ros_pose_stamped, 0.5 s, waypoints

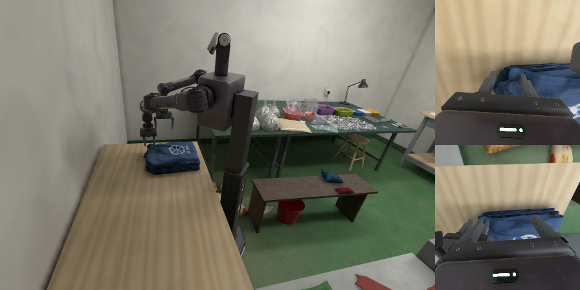R 511 -125 173, -11 13 -99, -75 -67 0, 108. L 551 -3 81, -3 -2 -100, -83 -55 3, 52. Base. Camera -385 1122 852, 31 -83 -46, -91 -39 9
right_pose: {position: {x: 0.5105, y: -0.1254, z: 0.1729}, orientation: {x: -0.909, y: 0.407, z: 0.079, w: 0.035}}
right_gripper: {position: 0.1079}
left_pose: {position: {x: 0.5510, y: -0.0034, z: 0.0806}, orientation: {x: 0.881, y: -0.472, z: -0.008, w: 0.015}}
left_gripper: {position: 0.0517}
base: {forward: 0.0000, left: 0.0000, turn_left: 0.000}

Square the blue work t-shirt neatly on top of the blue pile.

right_pose: {position: {x: 0.5107, y: -0.1254, z: 0.1728}, orientation: {x: -0.909, y: 0.407, z: 0.079, w: 0.035}}
left_pose: {position: {x: 0.5542, y: -0.0012, z: 0.1013}, orientation: {x: 0.881, y: -0.473, z: -0.008, w: 0.014}}
base: {forward: 0.0000, left: -0.0001, turn_left: 0.000}
